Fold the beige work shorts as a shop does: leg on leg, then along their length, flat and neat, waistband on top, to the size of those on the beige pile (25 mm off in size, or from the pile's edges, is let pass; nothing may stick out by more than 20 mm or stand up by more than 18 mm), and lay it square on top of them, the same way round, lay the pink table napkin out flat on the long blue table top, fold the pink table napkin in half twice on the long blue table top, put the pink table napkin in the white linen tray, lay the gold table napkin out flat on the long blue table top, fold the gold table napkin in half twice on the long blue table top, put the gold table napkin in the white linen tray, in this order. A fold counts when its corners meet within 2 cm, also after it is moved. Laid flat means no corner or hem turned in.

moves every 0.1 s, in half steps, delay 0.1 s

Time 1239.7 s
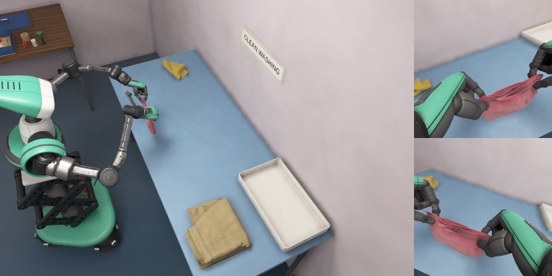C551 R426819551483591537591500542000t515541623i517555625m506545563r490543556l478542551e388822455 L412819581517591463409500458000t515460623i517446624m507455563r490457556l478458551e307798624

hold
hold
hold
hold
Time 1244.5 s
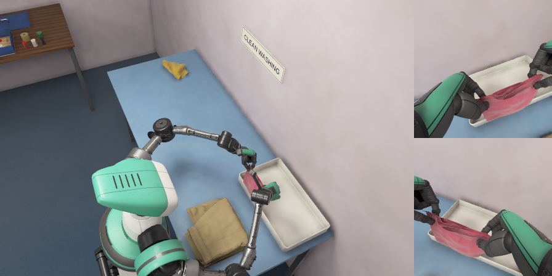C551 R571819435483591537591500542000t515541623i517555625m506545563r490543556l478542551e533822339 L557819465517591463409500458000t515460623i517446624m507455563r490457556l478458551e451798508

hold
hold
hold
hold
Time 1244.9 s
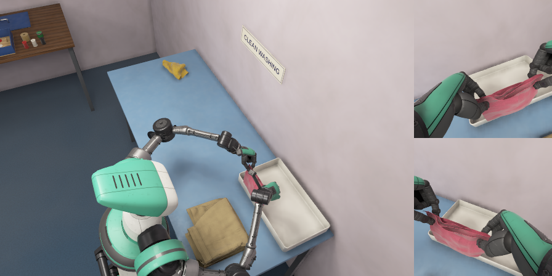C551 R571819435483591537591500542000t515541623i517555625m506545563r490543556l478542551e534822339 L557819465517591463409500458000t515460623i517446624m507455563r490457556l478458551e451798508

hold
hold
hold
R506500498500500498500 L506498498502500498500
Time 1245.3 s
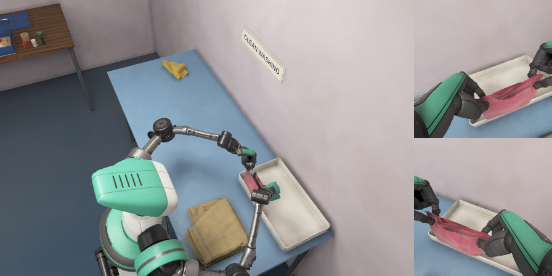C551 R571819435483591537591500542000t515541623i517555625m506545563r490543556l478542551e534822339 L557819465517591463409500458000t515460623i517446624m507455563r490457556l478458551e451798508

R512500495502500496500 L512500497502500496500
R522500493504500494500 L522500495504500494500
R530500492505500492500 L529500490503500492500
R537500490505500490500 L535500488505500490500
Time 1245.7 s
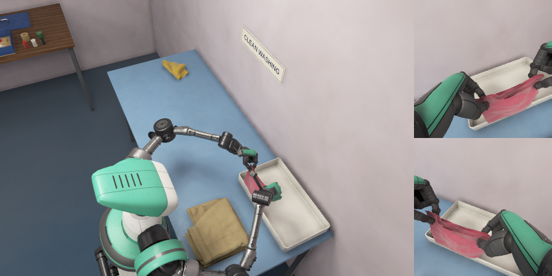C551 R573819434485591538590497543000t515541623i517555625m506545563r490543556l478542551e533823338 L559819465520591465410503458000t515460623i517446624m507455563r490457556l478458551e452798507

R541500489505500488500 L539502489507500488500
R541502489507500486500 L541502489507500486500
R541502489507502486500 L541502487507500484500
R541502487507502486500 L541502487507500486500
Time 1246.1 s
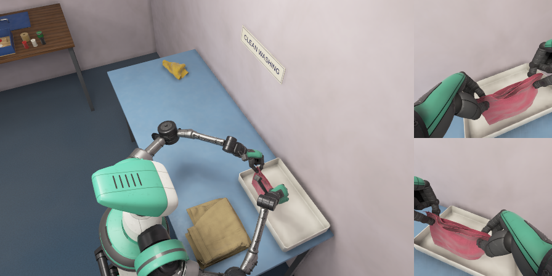C551 R582819432493591542590487542000t515541623i517555625m506545563r490543556l478542551e533824336 L568820463527591468410512458000t515460623i517446624m507455563r490457556l478458551e457799504

R541502487507500486500 L541502487507500486500
R541504487507500486500 L541504489507500486500
R541504489507500486500 L541504489507500484500
R541504489507500486500 L541504489507500484500
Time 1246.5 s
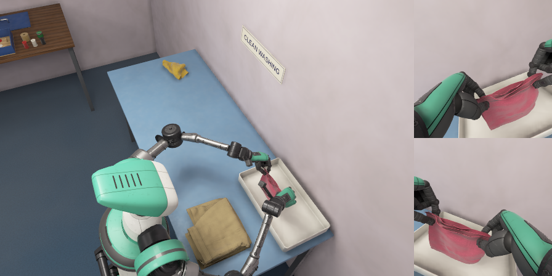C551 R591820430503589546588476541000t515541623i517555625m506545563r490543556l478542551e532825333 L577820460536589473412524459000t515460623i517446624m507455563r490457556l478458551e462801500

R541504489509500483500 L541504487507500484500e519504483
R541506487509502483500 L541504489507500484500
R541506487509502483500 L541504487507500482500
R541506489507500484500 L541506489507500484500
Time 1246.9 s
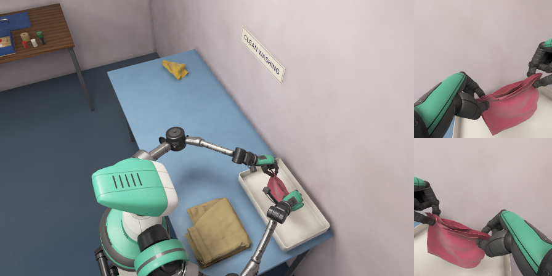C551 R599821428511586550585466540000t515541623i517555625m506545563r490543556l478542551e531827331 L585821458545586476415534461000t515460623i516446624m507455563r490457556l478458551e466802496

R541508489507500484500 L541508489507500484500
R541506489507500486500 L541508489507500484500
R541506489507500486500 L539508489507500486500
R541508489507500486500 L539508489507498486500
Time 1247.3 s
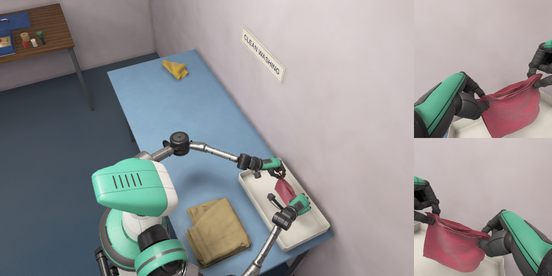C551 R610822426522581555580453537000t515541623i517555625m506545563r490543556l478542551e530829330 L596822456556580481420547463000t515460623i516446624m507455563r490457556l478458551e471806491

R541510489507502486500 L541508489507498484500
R541512489509502485500 L541512489507500484500
R539512489509500483500 L541512489507500484500
R539514489509500483500 L539512489509500483500
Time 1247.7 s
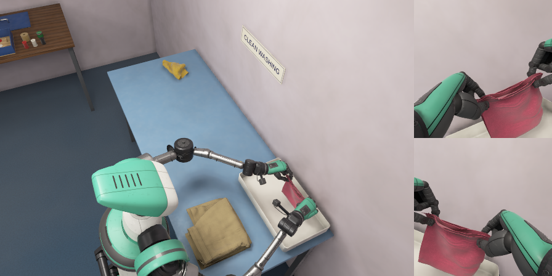C551 R618824424529576558575444535000t515541623i517555625m506545563r490543556l478542551e529830331 L604824454564576485425556465000t515460623i516446624m507455563r490457556l478458551e476809484

R538514492509500481500 L537514490509500481500
R534514494509500481500 L534516494509500479500
R530516496509500481500 L530518496509500481500
R530520500507500484500 L530522498507498484500
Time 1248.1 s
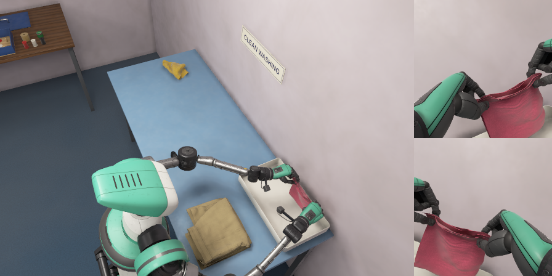C551 R627827422539567563566432531000t515541623i517555625m506545563r490543556l478542551e529831332 L613827452574567489434568470000t515460623i516446624m507455563r490457556l478458551e480815475

R532526500507500486500 L530526500507498486500
R528526500505500488500 L526530500505500488500e516512443
R522526501505502490500 L520528501505500488500e515504449
R512522501503500490500 L512522501505500490500e510502461
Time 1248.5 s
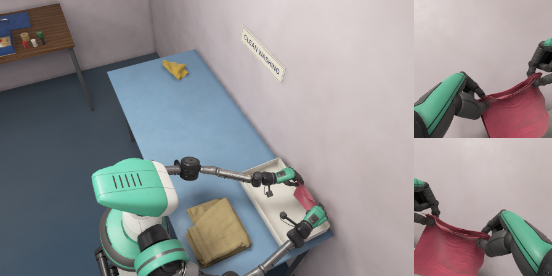C551 R634832422546559566559424527000t515541623i517555625m506545563r490543556l478542551e530831335 L620832452580559492441576473000t515460623i516446624m507455563r490457556l478458551e484819464

R504520500503500492500 L504518500504500494500e506504476
R502508500 L500508500
L498500498502500498500
L498498500
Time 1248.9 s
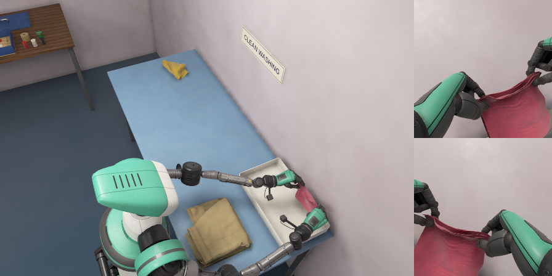C551 R636836422549555568555420525000t515541623i517555625m506545563r490543556l478542551e527836342 L622836452583556493445579475000t515460623i516446624m507455563r490457556l478458551e485820458

R498500500
hold
hold
hold
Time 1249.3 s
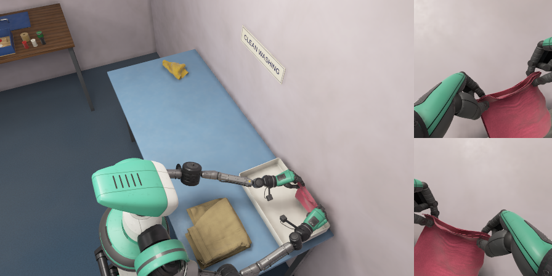C551 R636836422549555568555420525000t515541623i517555625m506545563r490543556l478542551e527837342 L622836452583555494445580475000t515460623i516446624m507455563r490457556l478458551e485820458

hold
hold
R498498500 L500496500
hold
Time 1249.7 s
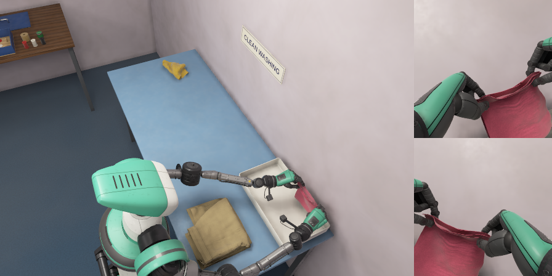C551 R636836422549555568555420525000t515541623i517555625m506545563r490543556l478542551e527837342 L622836452583555494445580475000t515460623i516446624m507455563r490457556l478458551e485820458

R498498500
hold
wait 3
R500500500 L498500500
R498504500 L498504500
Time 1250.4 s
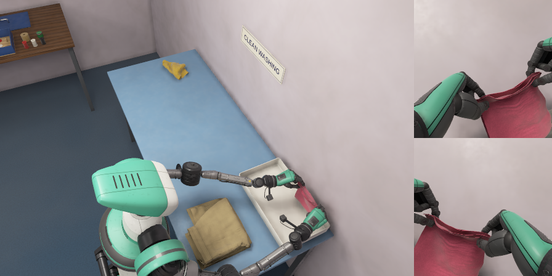C551 R636836422549555568555420525000t515541623i517555625m506545563r490543556l478542551e527836342 L622836452583555494445580475000t515460623i516446624m507455563r490457556l478458551e485820458

R498506500 L496508502498500500500
R498508500498500500500 L496508500
R498508498498500502500 L496508500
R496508498 L496510498500500502500e500496504
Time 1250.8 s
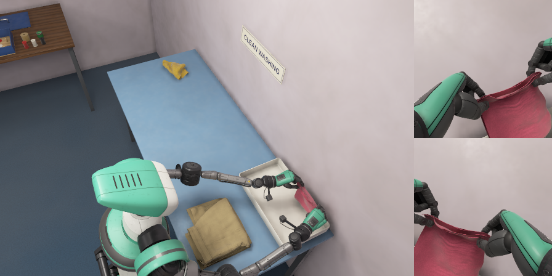C551 R635837422549555567555420526000t515541623i517555625m506545563r490543556l478542551e527837342 L621837452583555493445580474000t515460623i516446624m507455563r490457556l478458551e485821459

R496510498 L496510498e500496506
R496510498500500502500 L496508500498500502500
R496512498498500502500 L496512500
R496510498498500502500 L496510498498500504500
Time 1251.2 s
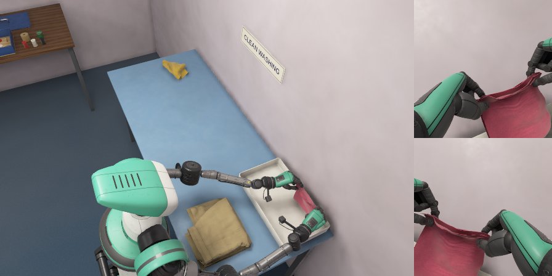C551 R635839422548556567556421526000t515541623i517555625m506545563r490543556l478542551e526838342 L621839452583556493444579474000t515460623i516446624m507455563r490457556l478458551e485821460

R496510498498500502500 L496508496
R494508498498500504500 L494506496498500502500
R494506496498500504500 L494508498498500504500
R494506496498500504500e505490480 L494508498e497498512
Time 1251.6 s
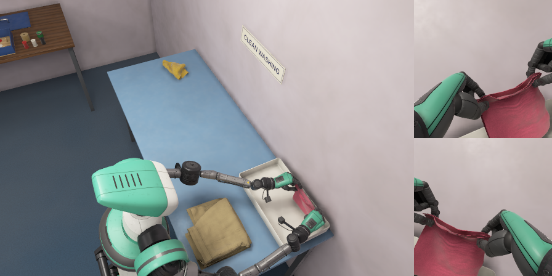C551 R634842421547558566558423527000t515541623i517555625m506545563r490543556l478542551e526838340 L620842451581558492443577473000t515460623i516446624m507455563r490457556l478458551e484822461

R494508496498500504500 L494508498498500504500e497496514
R494508496498500504500 L492508497498500504500e497500512
R494506496 L492506497498500504500e497502510
R492504499498500502500 L492506497e497502510
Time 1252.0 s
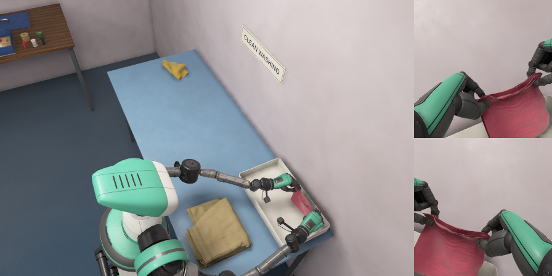C551 R633844421545560566560425528000t515541623i517555625m506545563r490543556l478542551e527836336 L619843451580560492440575472000t515460623i516446624m507455563r490457556l478458551e483822463

R492508497498500504500 L492508497498500504500e497504510
R492506495498500504500 L494508496e497504508
R492508497498500504500 L494506498498500504500
R492508497 L492506497
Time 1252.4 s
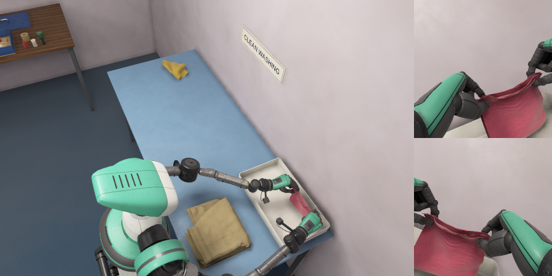C551 R631845420544562565562427528000t515541623i517555625m506545563r490543556l478542551e528834333 L617845450578562491438573471000t515460623i516446624m507455563r490457556l478458551e482823465

R492506497498500502500 L492506497498500502500
R492506497498500504500 L492508497498500502500
R492506497 L492508497498500504500
R492508497498498504500e496504494 L492508497
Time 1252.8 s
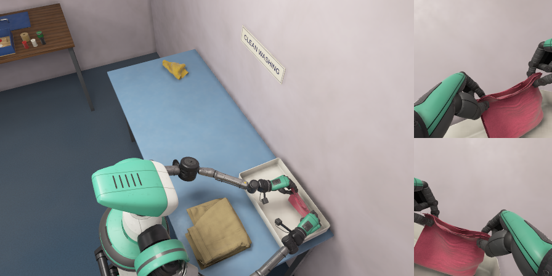C551 R629847419542564564563428529000t515541623i517555625m506545563r490543556l478542551e528832330 L615847450577563490437572470000t515460623i516446624m507455563r490457556l478458551e481823467

R492508497 L494506496500500504500
R492508497498500502500 L494508496498500504500
R492508497498502502500 L492506497
R492506497498500504500 L492508497498500502500
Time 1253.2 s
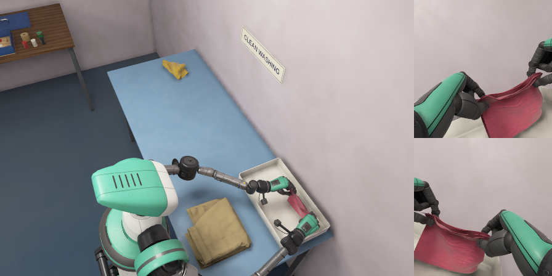C551 R628849419541565564565430530000t515541623i517555625m506545563r490543556l478542551e528833328 L614849449575565490435570470000t515460623i516446624m507455563r490457556l478458551e481823468

R492506497 L492506497498500504500
R494506496498500504500 L492506497
R492508497 L492506497498500504500
R492508497498500504500 L494508496
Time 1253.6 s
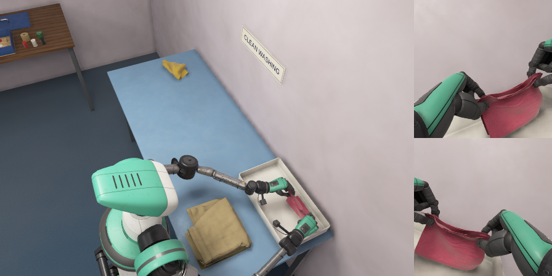C551 R626851418539567563567432531000t515541623i517555625m506545563r490543556l478542551e527834327 L612851448573567489434568469000t515460623i516446624m507455563r490457556l478458551e480824470

R494508496498500504500 L494506496498500504500
R494506496498500504500 L492508497
R492506497 L492506497498500504500
R492508497498500502500 L492508497
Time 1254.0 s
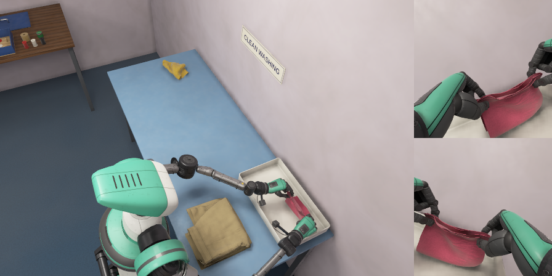C551 R625853417537569562568434532000t515541623i517555625m506545563r490543556l478542551e526835326 L611853447572569488432566468000t515460623i516446624m507455563r490457556l478458551e479824471

R492508497498500504500 L494506498498500504500
R492508497498500504500 L494508496
R494506496498500504500 L494506496498500504500
R494506496498500504500 L492508497
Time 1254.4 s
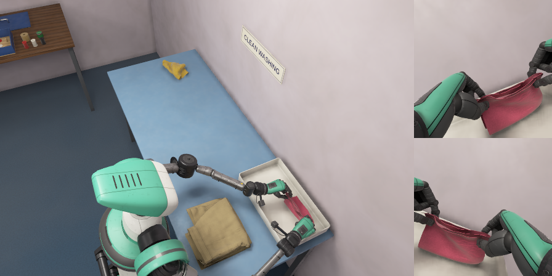C551 R623855416535571561570437533000t515541623i517555625m506545563r490543556l478542551e525837325 L609854447570570488430564467000t515460623i516446624m507455563r490457556l478458551e479824472

R492506497498500504500 L492506497498500504500
R492508497498500504500 L492508497
R494508496 L494506496498500504500
R494508496498500504500 L494508498498500504500
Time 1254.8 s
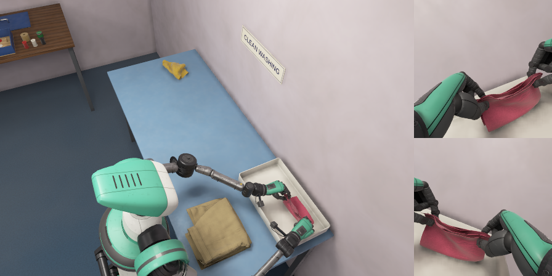C551 R622856416533572560572439533000t515541623i517555625m506545563r490543556l478542551e524837325 L608856446568572487428561466000t515460623i516446624m507455563r490457556l478458551e478825473

R492508497498500504500 L492506497498500504500
R492506497498500504500 L492508497498500504500
R492506497498500504500 L492508497498500504500
R492506497498500504500 L492508497498500504500
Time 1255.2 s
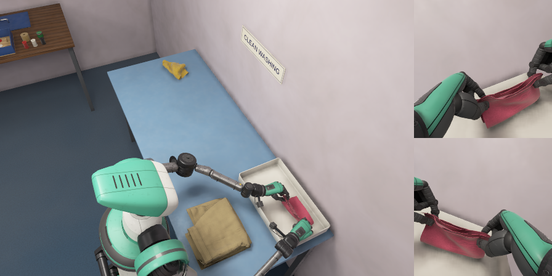C551 R620858415532574560573441534000t515541623i517555625m506545563r490543556l478542551e523838324 L606858445566574486427559466000t515460623i516446624m507455563r490457556l478458551e478825474

R492508497496500504500 L492508497498500504500
R494508496 L494506496498502504500
R494506496498500504500 L494506496498502504500
R494506498 L494504498498500504500
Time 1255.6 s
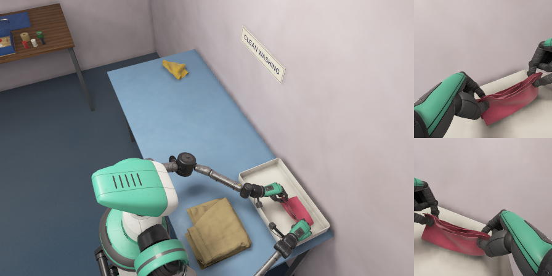C551 R619860414529576558575444535000t515541623i517555625m506545563r490543556l478542551e523839323 L604860444563576485425556465000t515460623i516446624m507455563r490457556l478458551e477825475

L496502498
hold
L500500500
hold
